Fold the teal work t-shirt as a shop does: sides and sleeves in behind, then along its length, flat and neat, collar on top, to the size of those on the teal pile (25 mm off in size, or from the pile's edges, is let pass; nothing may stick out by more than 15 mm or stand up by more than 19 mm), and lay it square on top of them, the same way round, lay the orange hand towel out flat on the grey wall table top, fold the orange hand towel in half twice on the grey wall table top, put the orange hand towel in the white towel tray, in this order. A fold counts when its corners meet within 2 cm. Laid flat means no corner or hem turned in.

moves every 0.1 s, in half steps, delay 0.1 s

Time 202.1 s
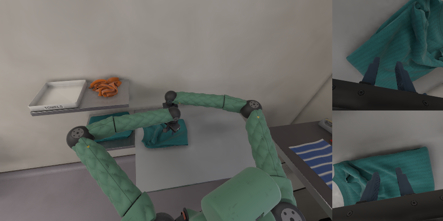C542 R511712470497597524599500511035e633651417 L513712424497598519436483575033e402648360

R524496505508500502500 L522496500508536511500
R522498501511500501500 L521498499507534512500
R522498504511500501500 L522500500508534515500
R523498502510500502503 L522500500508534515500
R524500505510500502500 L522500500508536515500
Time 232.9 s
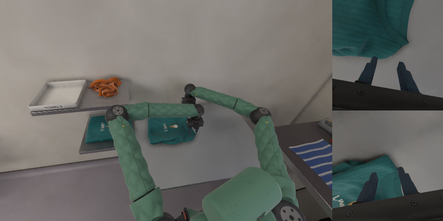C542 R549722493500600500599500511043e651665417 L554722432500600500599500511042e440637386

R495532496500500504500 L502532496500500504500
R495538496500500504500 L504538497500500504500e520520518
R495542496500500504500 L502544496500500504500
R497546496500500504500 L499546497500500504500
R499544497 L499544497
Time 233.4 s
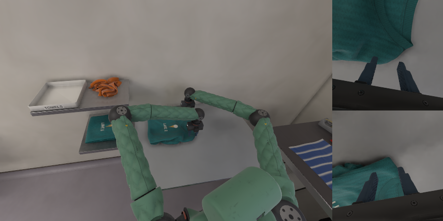C542 R547732492496600499599504511043e652672418 L554733432495600500599505511042e444641389

R499536497 L499536497
R499526497 L499526497
R500518496 L499520497e508518511
R499510497 L499512497
hold
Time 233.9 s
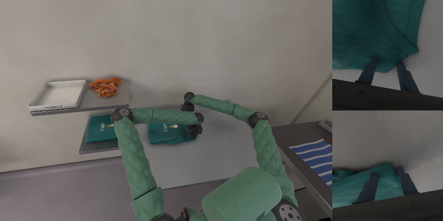C542 R547741492495600499599505511043e653676418 L554741432495600500599505511042e445644390

hold
R501502498500500500500
hold
R501500498500500500496 L501502498500500500496
hold
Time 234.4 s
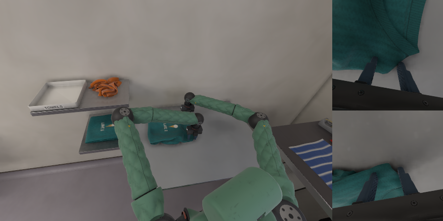C542 R547741492494600499599506511043e653676418 L554741432494600500599506511042e445644391

hold
hold
hold
hold
R501502498500500500494 L501502498501500498494
hold
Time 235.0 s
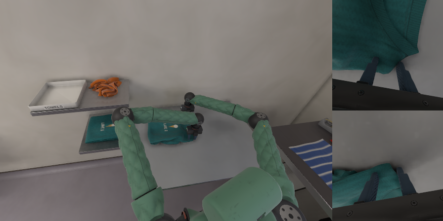C542 R547741492494600499599506511034e653676418 L554741432494600500599506511033e445644391

hold
hold
R501502498501500498494 L501502498500500500494
hold
R501502498
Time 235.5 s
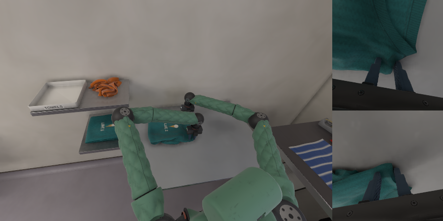C542 R547741492494600500599506511028e653676418 L554741432494600500599506511028e445644391

hold
R501502498498500499494 L501502498499500497494
hold
hold
hold
R501502498501500498494 L501504498500500500494
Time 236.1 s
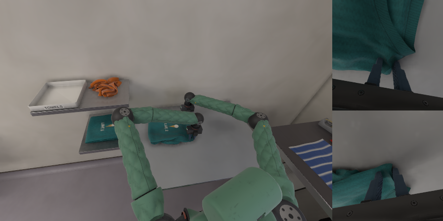C542 R547741492494600499599506511023e653676418 L554741432494600499599506511022e445644391

hold
hold
hold
R503504499500500500493 L502504496501500498493
hold
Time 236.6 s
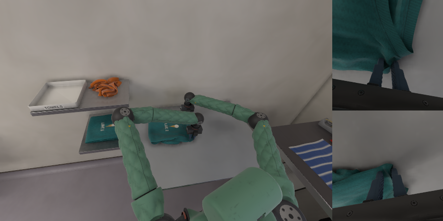C542 R547741492494600499599506511013e653676418 L554741432494600499599506511012e445644391

hold
hold
R501504498501500498495 L502504496500500500496
hold
hold
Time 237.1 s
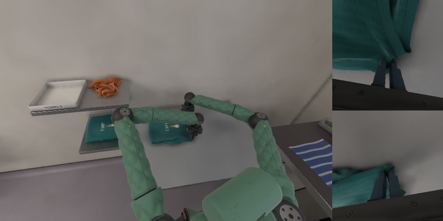C542 R547741492494600500599506511008e653676418 L554741432494600500599506511009e445644391

hold
L501504498501500498495
L501504498501500498495
hold
hold
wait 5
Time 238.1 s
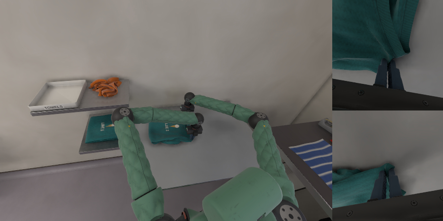C542 R547741492494600500599506511008e653676418 L554741432494600500599506511005e445644391

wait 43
R507498499499500502500 L505498498499500502500
R513492500498500504500 L512492497498500504500
R522486500499502506500 L521488497499500506500
R530482501498502508500 L530484497498500508500
R544484501499500506495 L543486498498500508500
R555492501500500504500 L555490501e563504525
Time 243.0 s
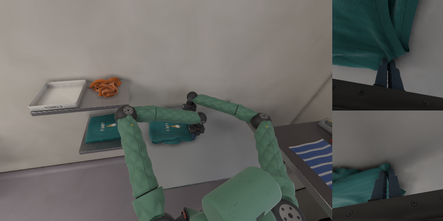C542 R552739492489599498599511511007e661676416 L559739432489599499599511511004e454642394

R556496502e531508490 L556496502501502503500e564504524
R558496503499500502500e532506489 L556496502501500503500
R556494504500500504500 L555496501501500503500
R556496502 L555496501501500503500
R557496501499500502500 L557496501499500502500
